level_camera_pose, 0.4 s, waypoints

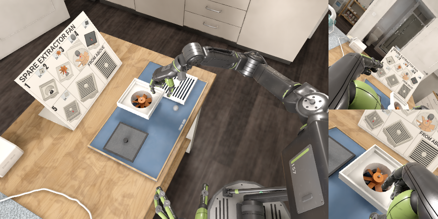R -15 807 590, -5 98 -21, -97 0 25, 30, tips 15 16 124, 15 78 126, 6 43 74, -10 41 66, -21 39 59. L 44 626 155, -12 12 99, 99 6 11, 96, tips 15 12 123, 21 -106 124, 4 -106 125, -13 -107 122, -28 -104 102. Camera 926, 0 85 53, 100 0 0
R496702398495598479403500525030t500500500i500500500m500500500r500500500l500500500 L511657289488512599599506511096t500500500i500500500m500500500r500500500l500500500

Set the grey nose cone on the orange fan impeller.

R512711396496598481403501524030t500499500i500501500
